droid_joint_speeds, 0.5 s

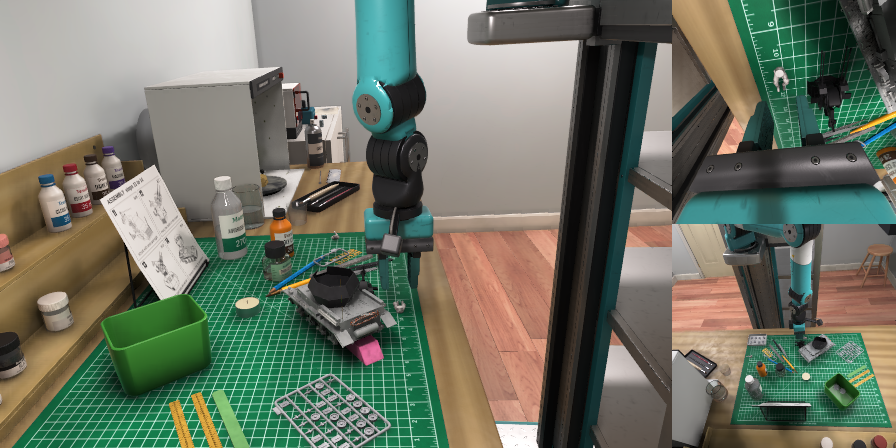R joints -50 78 112 0 -11 -46, 443 153 43, 1 1 -100, 99 10 1, 31. Torso joints 857. Camera 441 836 394, 12 -93 -36, -99 -11 -6

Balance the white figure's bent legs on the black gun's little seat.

[0.00, 0.07, -0.07, -0.01, 0.01, 0.06, 0.70, 0.000]
